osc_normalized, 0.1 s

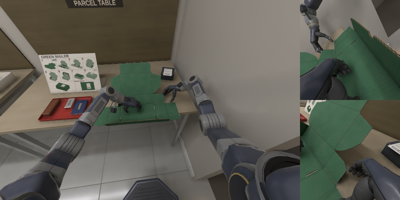R 669 -210 856, -18 38 -91, 89 45 1, 70, tips 15 5 125, 21 89 125, 4 90 125, -13 90 122, -27 92 108. L 584 62 837, 11 0 -99, -5 100 -1, 65, tips 14 -9 124, 20 -88 125, 4 -91 125, -12 -92 122, -27 -91 108. Base. Head -6 47. Camera 111 -10 1449, 68 -8 -73, -11 -99 0

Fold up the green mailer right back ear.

[0.000, 0.000, 0.000, 0.000, 0.000, 0.000, -0.47, 0.000, 0.000, 0.000, 0.000, 0.000, 0.000, 0.000, 0.000, 0.000, 0.000, 0.000, 0.000, 0.000, 0.000, 0.000, 0.000, 0.000, 0.000, 0.000, 0.000, 0.000, -0.53, 0.000, 0.000, 0.000, 0.000, 0.000, 0.000, 0.000, 0.000, 0.000, 0.000, 0.000, 0.000, 0.000, 0.000, 0.000, 0.000, 0.000, 0.000, 0.000, 0.000]
